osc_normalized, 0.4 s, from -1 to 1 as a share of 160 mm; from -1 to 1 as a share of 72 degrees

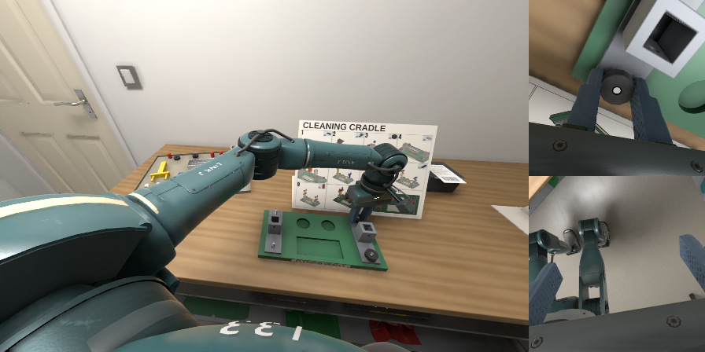R 329 -319 322, 0 0 -100, 0 -100 0, 110. L 553 5 42, 0 0 -100, -69 72 0, 27. Base. Head 34 37. Camera 102 48 469, 66 44 -60, 55 -83 0

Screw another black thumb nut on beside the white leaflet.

[0.000, 0.000, 0.000, 0.000, 0.000, 0.000, -1.00, 0.002, -0.001, -0.001, 0.003, 0.005, -0.696, 0.61, 0.000, 0.000, 0.000, 0.000, 0.000]
